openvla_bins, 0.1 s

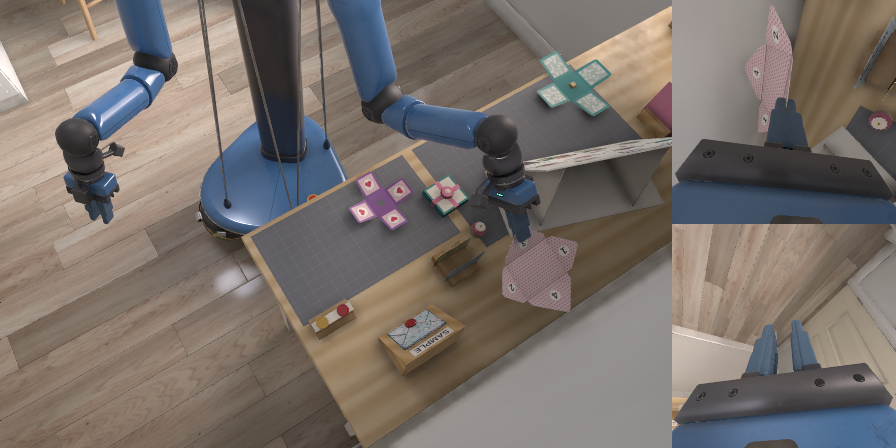R -538 -21 1191, -12 67 73, 96 26 -9, 21. L 377 19 1053, 37 82 44, -41 -28 87, 0. Base. Camera 1181, 2 -39 -92

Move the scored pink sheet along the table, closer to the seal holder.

128 128 128 128 128 128 58 118 127 130 127 128 128 1 128 128 128
